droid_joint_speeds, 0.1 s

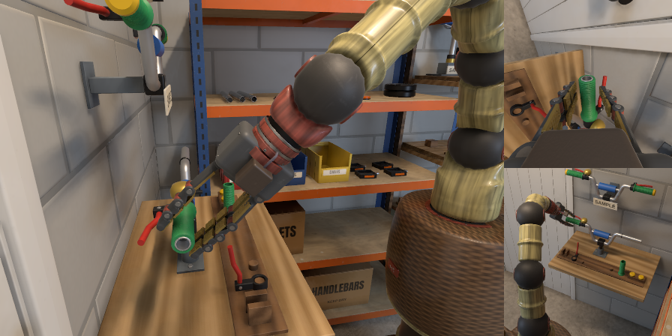R joints -38 22 19 80 -53 39 -20, 727 364 205, 68 -11 -73, 73 12 67, 49. Torso joints 155. Base. Camera 638 769 435, -2 -95 -32, -100 2 0

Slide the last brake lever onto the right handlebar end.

[0.00, 0.00, 0.00, 0.00, 0.00, 0.00, 0.00, 0.63, 0.000, 0.000, 0.000, 0.00]
